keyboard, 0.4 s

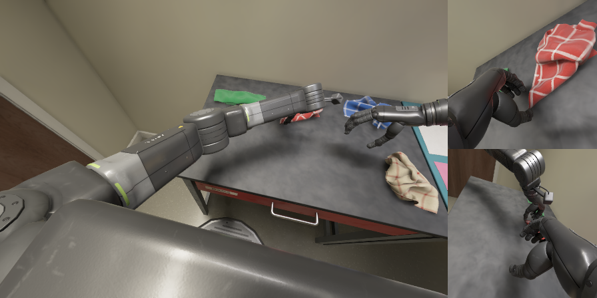R 424 435 305, -28 95 -10, -77 -17 61, 62, tips 15 8 124, 21 85 125, 4 85 125, -13 86 122, -28 88 110. L 245 524 472, 0 100 2, 8 2 -100, 40, tips 15 -20 124, 21 -74 126, 4 -74 125, -13 -75 122, -28 -77 109. Base. Head 14 58. Camera 1409, -1 86 52, 100 1 0

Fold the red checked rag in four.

L> d1 f18 s2
